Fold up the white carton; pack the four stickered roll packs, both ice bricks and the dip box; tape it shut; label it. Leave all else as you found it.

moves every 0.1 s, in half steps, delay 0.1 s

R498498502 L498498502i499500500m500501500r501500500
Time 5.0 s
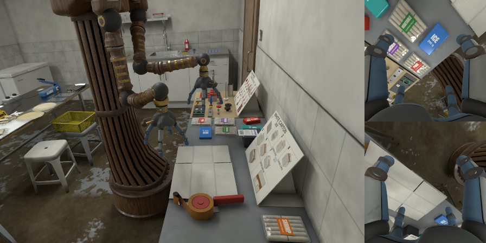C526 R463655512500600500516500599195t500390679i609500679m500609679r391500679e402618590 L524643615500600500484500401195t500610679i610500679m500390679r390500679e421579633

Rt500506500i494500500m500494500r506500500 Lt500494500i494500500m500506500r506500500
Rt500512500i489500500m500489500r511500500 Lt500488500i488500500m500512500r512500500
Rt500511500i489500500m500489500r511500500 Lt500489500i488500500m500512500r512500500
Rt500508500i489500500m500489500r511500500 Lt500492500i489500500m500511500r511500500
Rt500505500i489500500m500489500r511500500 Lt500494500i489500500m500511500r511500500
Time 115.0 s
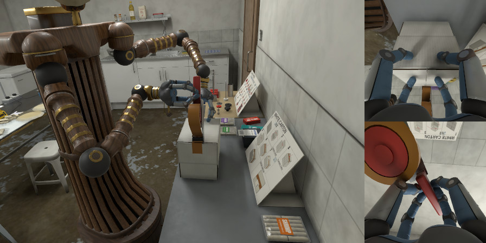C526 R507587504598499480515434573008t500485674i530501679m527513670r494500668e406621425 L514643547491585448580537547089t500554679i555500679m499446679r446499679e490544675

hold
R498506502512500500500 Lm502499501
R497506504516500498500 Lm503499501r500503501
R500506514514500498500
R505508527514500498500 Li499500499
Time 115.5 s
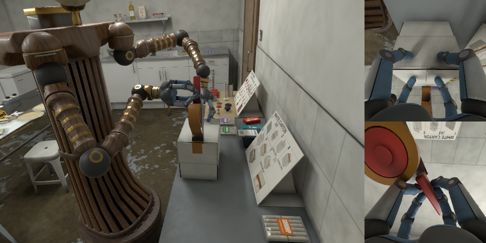C526 R507587504598500480514431571008t500485674i531500679m527513670r494500668e406622425 L514643547491585448580537547089t500554679i555500679m499446679r446499679e490544675

R506508543e527518544 Lr499504501
R509508554e536514551
R511508556e537516555
R511508556e535516555 Lm503498501
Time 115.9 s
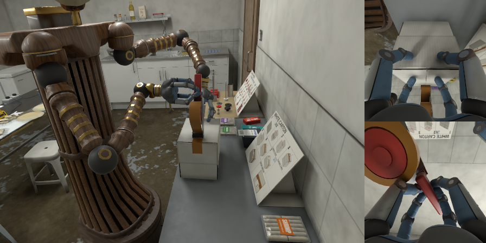C526 R509587513598500480514430570008t500485674i531500679m527513670r494500668e413623433 L514643547491585448580537547089t500554679i555500679m499446679r446499679e490544675

R511508558e533512555 Lr498504501
R509508554e529510552 Lm504498501
R504508533e514512534
Re498512514
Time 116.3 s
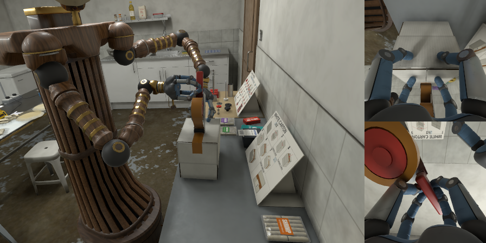C526 R512587525598500480515430570008t500486674i531500679m527513670r494500668e422623444 L514643547491585448580537547089t500554679i555500678m499446679r446499679e490544675

R498508500510500497500 Lm504498500r497505500
hold
L498504500t500503500i502499501m504495501r495505501
L500494502t500508500i509499501m504489501r489504501
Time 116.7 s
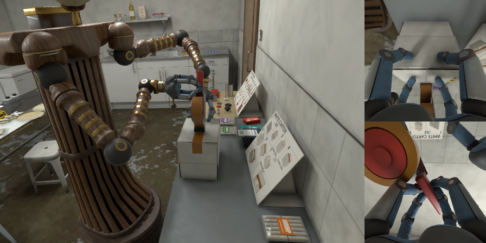C526 R512587526598500480515430570008t500486674i531500679m527514670r494500668e422624445 L514643547491585448580537547089t500554679i555501678m500446679r445500679e490544675

L503482504t500513500i514500500m504482500r482504500
L522472503505500505500t500516500i517500500m499482499r481499499
L542474500507502511500t500517499i517500499m497484499r484497499e519502476
L558490485508504517500t500517500i517500500m497486500r486496500e538522453
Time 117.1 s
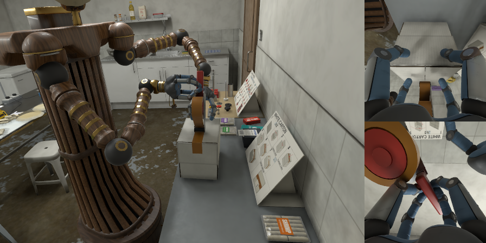C526 R512587526598500480515430570008t500486674i531501679m527514670r494501668e422624445 L516640548490586450579538548119t500568679i568500679m503429679r429504679e490543675

L568508475510504519500t500516500i517500500m498486500r486498500e551534434
L571514469510504519500e552536426
R499508506 L571514469510502517500e551536418
R503508537 L568514471512502518500e548536413
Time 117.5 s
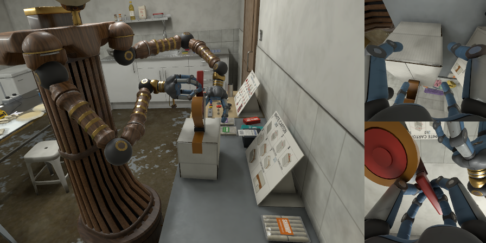C526 R512587526598500480515430569008t500486674i531501679m527514670r494501668e422624445 L531640544476586455575546548156t500588679i588500679m500412679r412500679e500549662

R511508570 L564516470510502517500t500501500e547532405
R515508587 L546522472506502513500
R517508587e538500578 L525528475505502507500
R513506584e535494573 L507530477
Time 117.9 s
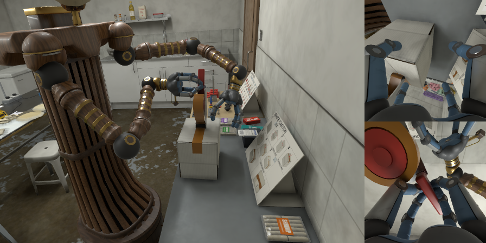C526 R515587538598500479515430569008t500486674i531501679m527514670r494501668e430623457 L544644537463584461569553550159t500590679i590500679m500411679r410500679e509556644

R512506580e529496570 L497528479
R510506574e524498566 L495516489
R510506564e519496557
R508504547502500498500 Li499500500
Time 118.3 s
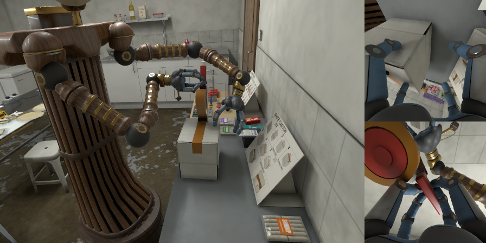C526 R518587556598500479515429569008t500486674i531501679m527514670r494501668e438620473 L545650534462585463569553550159t500590679i591500679m500411679r410500679e511559639

R504502533496498501500
R501496522486498502500
R502490518475500503500
R501494520475500505500
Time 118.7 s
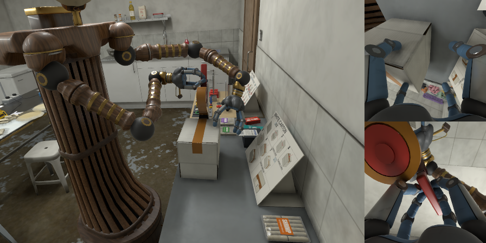C526 R520587564598500479516436575009t500485674i530501679m526514670r494499668e442616479 L545650534462585463569553550160t500590679i590500679m500410679r410500679e511559639

R501502522481498504500 Li498500500
R501508520486498502500i457497471e511484511
R500514518486500502500i459495472m483472480r523508483e511486511
R500526518477500505500
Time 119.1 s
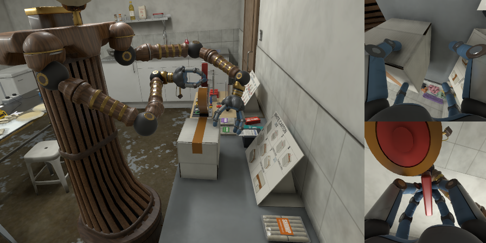C526 R521588569598500480517449584013t500482675i527504679m518515672r490493670e446612482 L545650534462585463569553550160t500590679i590500679m500410679r410500679e511559639

R501538520464500509500
R503544523450500512500i459494472m485471479r524509482
R503542527438500512500e520464517 Li499499500
R504542535425500516500e529450528
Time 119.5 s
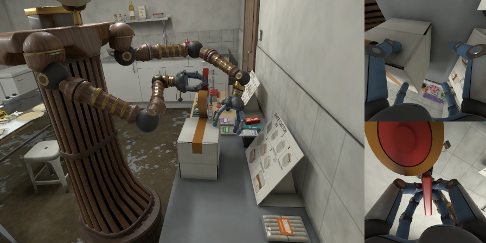C526 R522596574598500479520474594013t500482675i527505679m517515672r490493670e448609485 L545650534462585463569553550160t500590679i589500679m500410679r410500679e511559639

R506542545415500521500t499522485i460491473m489471479r524512481e531444542 Li501500500
R509546558415500521500t499522485i461489473e526448562
R512548566421500520500t499522485i462487473m493470478r525515481e518454575 L496498499
R510550564431500517500 L496500499
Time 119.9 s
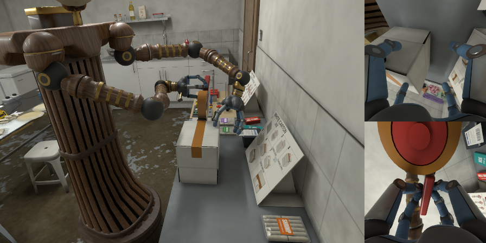C526 R524607584598500479520535592014t500482675i525507679m514516673r489491671e454598495 L545650534462585463569553550160t500590679i590500679m500410679r410500679e511559639

R507550555442498515500t499522485i462486473m494470478r525516480 L496502499
R505544541454498512500t498522485i462485473 L496504497
R503534527466500510500t498521485r525517480 L496504497
R500516514481498508500t498521486i462484473m495470478
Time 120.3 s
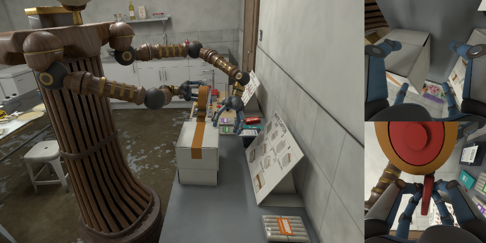C526 R527618597598499479515573567014t500482675i526507679m515516673r489492671e454593510 L545651534462585463569553550161t500590679i590500679m499409678r410500679e511560639

R497502504t498521486r525518480 Lm501502501
R496496497498500502500t498521486i462483473m496470478
Rt498521486r525518480
R496496499496500501500t498521486i461483473r525519480 Lm500503501
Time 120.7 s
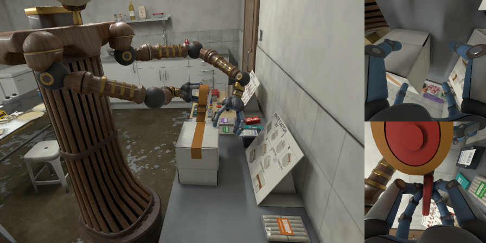C526 R527621598598501479512578561013t500483675i526506679m516516673r490492671e454593513 L545651534462584462568553550162t500590679i590500679m500409678r410500679e511560639

R496500501t497521486i461483473m496470478
R485516506496496499500t497520486i461482472m496470477 L496504499
R476532513498494500500t497520486m495469477r525519480 L496506499m500504501
R482546512500496500500t497520486e490520513
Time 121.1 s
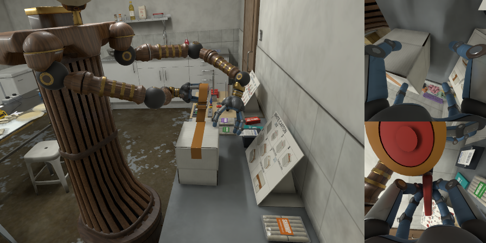C526 R526623599598501480512579560012t500483675i527505679m519516672r490494670e454594513 L545651534462584462568553550162t500590679i590500679m500408679r410500679e510560639

R495552507500498500500t497519487i459483471 L496504497
R500552502502500500500t497519488i458484471 Lm500506501
R496548497502500500500t497518488m491470478
R493538489t497518487 Lm499507501
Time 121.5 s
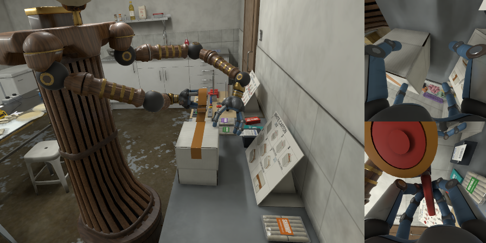C526 R525634601598501482511578562011t500484674i528504680m521515672r491496670e451599516 L545651534461584462568554549163t500590679i590500679m500408678r410500679e511561639

R492526483t497518487i458484470 Lm499508501
R494514481t497518487
R496504485t497518488 Lm499508501
R496498487t497518488
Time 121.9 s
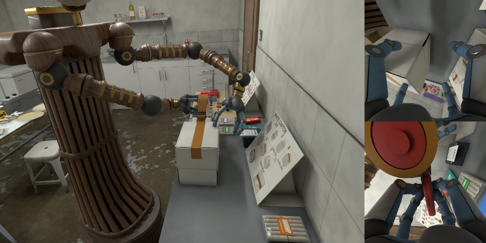C526 R524641599598501482511577563011t500484674i528504679m521515672r491496670e449603514 L545651534461584462568554549162t500590679i590500679m500408678r410500679e511561639

R495496489t497518488m491470478r524517480 Lm499508502
R497496494498500500500t497518488 Lm499509502
Rt497518488
Rt497518488
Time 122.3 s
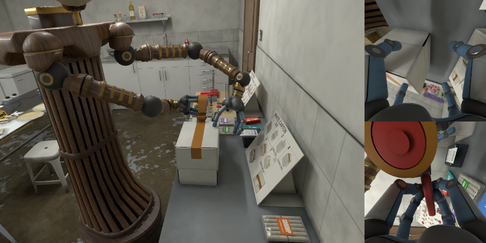C526 R524641596598501482511577563011t500484674i528504680m521515672r491496670e450604512 L545651534461584462568554549162t500590679i590500679m500408678r410500679e511561639

Rt497518488m492470477r524518480 Lm499510502
Rt497518488i458483470
Rt497517488
R496496497t497517488 Lm499510502
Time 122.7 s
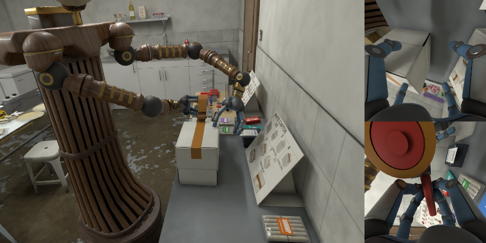C526 R524641597598501482511577563011t500485674i529503680m522515671r491497670e450604512 L545651534461584462568554549161t500590679i590500679m500409679r410500679e511561639

R497496496t497517489i457484470m490470478 Lm498511502
Rt497517489
Rt496517489
Rt496517489
Rt496517489
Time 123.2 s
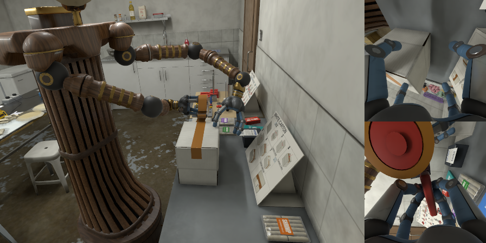C526 R524641596598501482511577563010t500485674i529503680m522515671r491497670e450604511 L545651534461584462568554549161t500590679i590500679m500409679r410500679e511561639

R497490506502500500500t496517489 Lm499511501
R496480518508500497500t496517489
R497472524519500496500t496516489
R499466522527500495500t496516489e498498516
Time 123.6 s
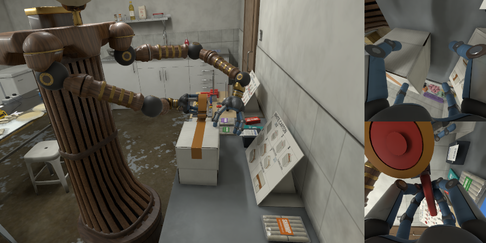C526 R523639599598501482512573568010t500485674i529503680m522515671r491497670e449604513 L545651533461584462568554549160t500590679i590500679m499410679r410500679e510561639

R500466514531500494500t496516489e499500508
R498470502535500493500t496516489e499506496
R495470489538500491500t496516489e497512479 Lm500510502
R495466479538500491500t496516489e498512471
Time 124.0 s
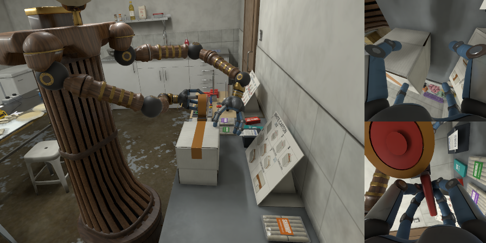C526 R524632601598501482515551585010t500485674i529503680m522515671r491497670e449604514 L545651534461584462568554549160t500590679i590500679m499410679r410500679e511561639

R493470473531500492500t496516489e500508468 Lm501510502
R492478471521500495500t496516489i456485469e500506468
R493484475512500498500t496516489e499506474
R495488479506500499500t496516489e501502480
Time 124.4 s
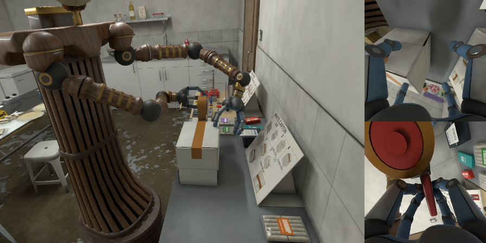C526 R523627595598501482517529594010t500485674i529503680m522515671r491497670e449607506 L545651533461584461568554549160t500590679i590500679m500410679r410500679e510561639

R496492487500500498500t496516489e502500488
R497494494t496516489e500500498
Rt496516489e500498502
Rt496516489
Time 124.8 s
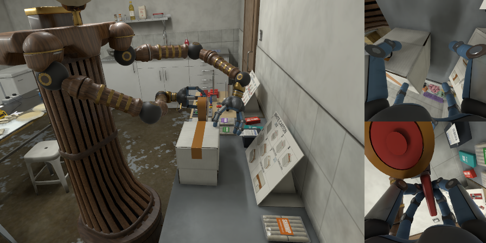C526 R522626593598501483517526595010t500485674i529503680m522515671r491497670e449608503 L545651533461584461568555549160t500590679i590500679m500410679r410500679e510561639

Rt496516489m489470478
R497492496498500500500t496516489
R495480491500500500500t496516489 Lm501510501
R495474489498500500500t496516489
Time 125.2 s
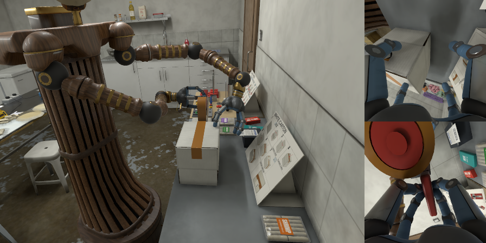C526 R522625593598500483517526595010t500485674i529503680m522515671r491497670e448608503 L545651533461584461568555549160t500590679i590500679m500410679r410500679e510561639

R496476487492500501500t496516489
R498484488481500504500t496516489
R497492494473500505500t496516489e512476500
R497498496469502506500t496516489m490469477e514474504
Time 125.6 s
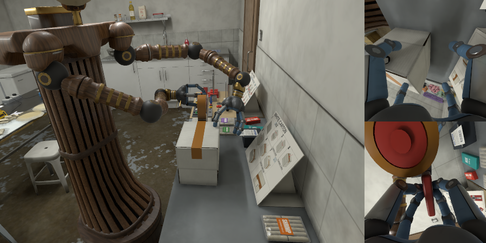C526 R522621591599501483516533593011t500485674i528504680m521515672r491496670e450605500 L545651533461584461568554549160t500590679i590500679m500410679r410500679e510561639

R497498494467502506500t496516489m491469477
R497498494473502505500t496516489i457483469r525520479
Rt496516489
R498496498492500501500t496516489 Lm505511502
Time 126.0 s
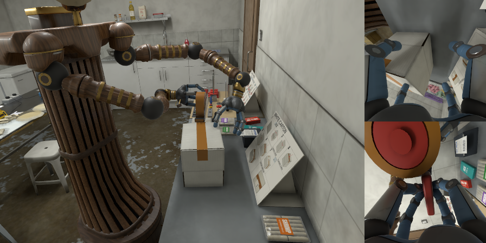C526 R522621590598501482515549586010t500485674i529503680m522515671r491497670e452601501 L545651533461584462568554550161t500590679i590500679m497409678r410500679e511561639

Rt496516489 Lm505511502
Rt496516490r524518479 Lm505512502
R496498499t496516490 Lm506512502
R496498499t496516490
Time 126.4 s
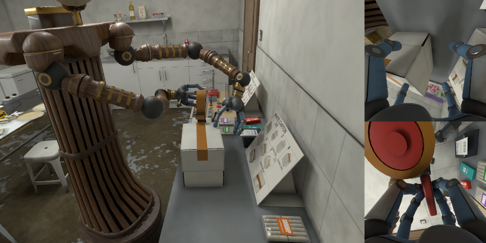C526 R522621590598500482515550585010t500485674i529503680m523515671r491497670e452601501 L545651533461584462568554550161t500590679i590500679m498409679r410500679e511561639

R496498499t496516489
R496498499t496515489 Lm506512501
Rt496515489r524517479 Lm507512501
Rt496515490
Rt496515490i456485469
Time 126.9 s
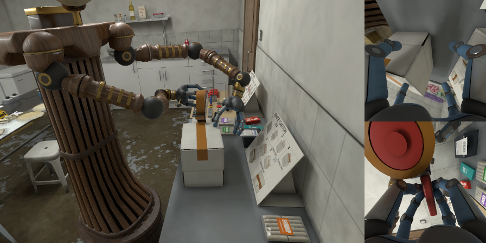C526 R522622590598500482515550585010t500485674i529503680m523515671r491497670e452601501 L545651533461584461567554550160t500590679i590500679m499410679r410500679e511561639

Rt496515490m489470478 Lm506512501
R494490497500498500500t496515490
R482452482516494498500t496515490
R470412464533490496500t496515490e505488432
